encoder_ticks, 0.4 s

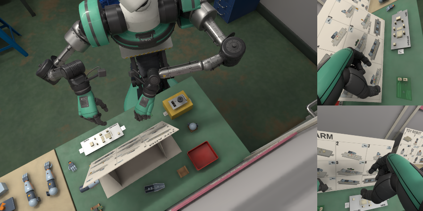R joints 37 58 -4 134 60 -98 59, 447 -239 295, 6 26 -96, 98 -21 0, 26, tips 15 18 124, 15 75 125, 6 43 74, -10 40 66, -21 39 60. L joints 93 25 -94 117 52 -64 58, 409 -93 143, 0 1 -100, -73 68 1, 35, tips 14 -13 125, 16 -82 126, 7 -44 81, -10 -40 66, -21 -39 59. Torso joints 227. Base. Camera 797 -52 1070, -40 4 -91, 22 97 -6
2473,2707,2003,3575,2735,933,2716,26,15,18,124,15,75,125,6,43,74,-10,40,66,-21,39,60,3102,2328,974,3375,2639,1318,2705,35,14,-13,125,16,-82,126,7,-44,81,-10,-40,66,-21,-39,59,227,0,0,2048

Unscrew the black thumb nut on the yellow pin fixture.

2473,2707,2003,3575,2735,933,2716,26,15,19,125,15,76,125,6,44,74,-10,41,66,-21,39,59,3102,2328,974,3375,2639,1318,2705,96,15,12,124,23,-106,125,6,-105,125,-10,-40,65,-21,-39,59,227,0,0,2048
